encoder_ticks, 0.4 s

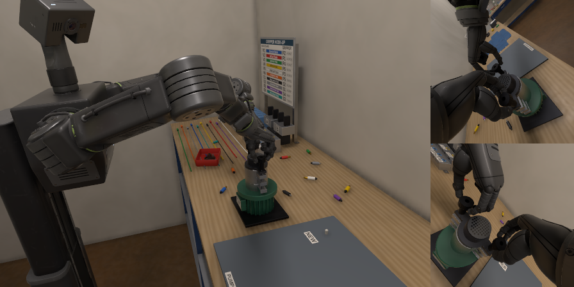R joints 114 27 -122 104 68 -50 75, 562 -57 222, -1 -1 -100, 97 22 -2, 26, tips 11 20 104, 20 59 105, 4 58 105, -8 35 47, -18 35 43. L joints 95 31 -100 81 119 -55 -42, 564 52 222, 0 2 -100, -13 99 2, 26, tips 12 -20 104, 20 -60 105, 4 -58 105, -8 -34 48, -18 -34 44. Torso joints 831. Base. Camera 285 -818 604, 17 91 -37, 97 -22 -9
3342,2355,661,3227,2826,1475,2905,26,11,20,104,20,59,105,4,58,105,-8,35,47,-18,35,43,3131,2402,912,2965,3399,1422,1569,26,12,-20,104,20,-60,105,4,-58,105,-8,-34,48,-18,-34,44,831,0,0,2048

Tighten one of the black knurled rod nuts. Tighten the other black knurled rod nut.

3184,2446,842,3069,3291,1547,1838,37,12,14,104,20,64,105,5,64,105,-8,34,53,-17,33,48,3318,2389,679,3202,2901,1584,2640,37,13,-14,104,20,-65,105,5,-64,105,-9,-34,54,-17,-33,47,831,0,0,2048
